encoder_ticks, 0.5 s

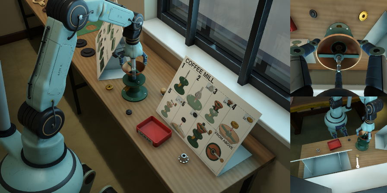R joints -5 14 99 -1 56 -40, 462 40 153, 0 0 -100, 70 72 0, 92, tips 0 -58 147, 44 26 146, -45 26 147. Torso joints 155. Camera -314 -752 988, 54 50 -67, 68 -74 -1
1990,2205,3170,2033,2691,1591,92,0,-58,147,44,26,146,-45,26,147,155

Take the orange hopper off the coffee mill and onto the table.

1990,2193,3159,2033,2714,1590,75,0,-51,147,37,21,146,-36,21,146,155
